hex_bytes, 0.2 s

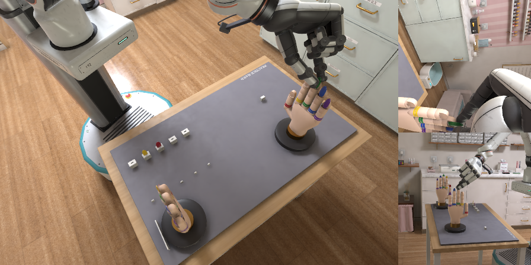R 251 388 382, 42 68 -60, 85 -7 52, 0, tips 22 48 176, 24 74 179, 9 63 90, -14 61 81, -31 59 73. Base. Camera 1373, -7 85 52, 100 8 0

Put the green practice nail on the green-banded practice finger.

7BA7DD7BE800800800E4880680C8037F287E8028007EA8468017BF8317FF7E6822800800800
